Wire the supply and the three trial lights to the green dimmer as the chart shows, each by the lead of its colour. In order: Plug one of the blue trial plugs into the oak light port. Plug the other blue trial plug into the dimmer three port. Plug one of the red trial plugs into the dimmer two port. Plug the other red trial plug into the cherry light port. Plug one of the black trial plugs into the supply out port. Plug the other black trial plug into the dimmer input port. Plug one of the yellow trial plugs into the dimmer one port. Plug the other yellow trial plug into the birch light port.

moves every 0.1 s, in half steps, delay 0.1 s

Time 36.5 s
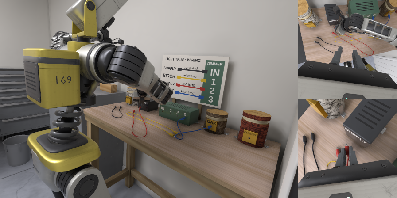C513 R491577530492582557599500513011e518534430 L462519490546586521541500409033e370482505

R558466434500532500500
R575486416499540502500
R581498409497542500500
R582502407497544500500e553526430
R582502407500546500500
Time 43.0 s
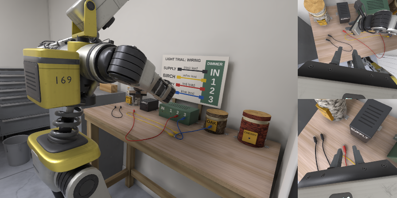C513 R482572528493582557599500512032e515534432 L445519505546586521541500409033e352497497

R493528505
R500516500
R500506500500500500500
hold
hold
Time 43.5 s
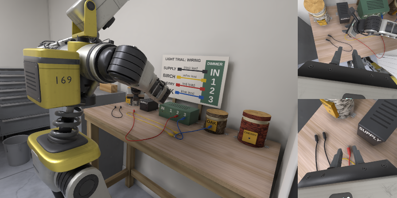C513 R480577529491582557599500515032e514535432 L445519504546586521541500409033e352497497

R502512501
R500528503
R500542503
R500546503
R500540500
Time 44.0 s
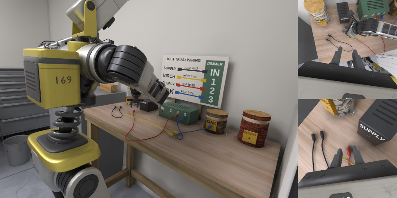C513 R480583530491582557599500515032e512538432 L445519504546586521541500409033e352497497

R500528500500500500468
R500514500
hold
hold
R500502500
R500488500
